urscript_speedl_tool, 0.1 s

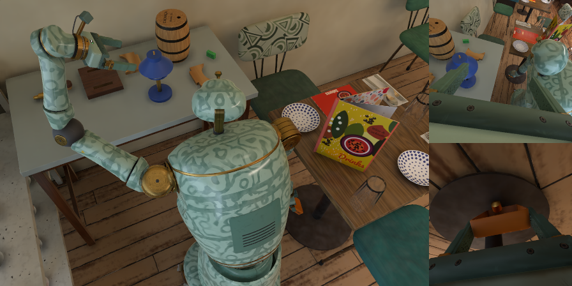R 466 1738 868, 35 93 4, -12 0 99, 90. L -258 665 811, 74 52 42, 49 1 -87, 110. Base. Camera 1850, 1 81 59, 100 -2 0

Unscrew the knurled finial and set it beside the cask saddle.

speedl(in_tool([0.016, 0.001, -0.007, 0.00, 0.00, 0.00]), a=5) # right
rq_move(70) # right
speedl(in_tool([0.000, 0.000, 0.000, 0.00, 0.00, 0.00]), a=5) # left
rq_move(0) # left
set_base([0.000, 0.000, 0.00])
